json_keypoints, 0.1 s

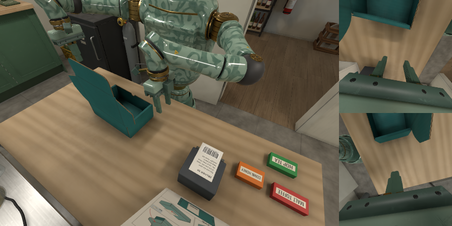R 493 -247 202, 1 13 -99, 100 -9 0, 0. L 488 187 139, 2 15 -99, -100 9 0, 46. Base. Camera 829 408 550, -58 -33 -74, -52 86 2
{"right": {"points": [491.1, -262.6, 320.8, 482.9, -246.6, 201.7, 502.9, -248.3, 201.8]}, "left": {"points": [485.7, 169.5, 258.0, 455.1, 190.2, 139.2, 520.3, 184.1, 139.4]}, "base": [0.0, 0.0, 0.000]}

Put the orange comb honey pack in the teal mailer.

{"right": {"points": [493.0, -262.4, 320.3, 483.5, -246.5, 201.3, 503.8, -248.3, 201.2]}, "left": {"points": [489.3, 176.1, 259.1, 458.0, 198.6, 140.9, 523.2, 192.6, 140.6]}}
